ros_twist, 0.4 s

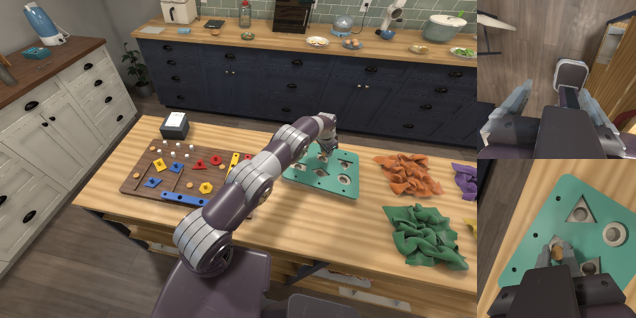R -321 -726 77, -35 -22 -91, -55 84 1, 25. L 315 231 187, 0 0 -100, 0 -100 0, 94. Base. Head -78 51. Camera -46 -76 750, 13 -61 -78, -98 -21 0

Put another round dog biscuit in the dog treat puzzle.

right_twist: {linear: {x: 0.001, y: 0.001, z: -0.012}, angular: {x: 0.00, y: 0.00, z: 0.00}}
right_gripper: {position: 0.022}
left_twist: {linear: {x: 0.000, y: 0.000, z: 0.000}, angular: {x: 0.00, y: 0.00, z: 0.00}}
left_gripper: {position: 0.094}
cmd_vel: {linear: {x: 0.000, y: 0.000}, angular: {z: 0.000}}
head: {pan: 0.00, tilt: 0.00}
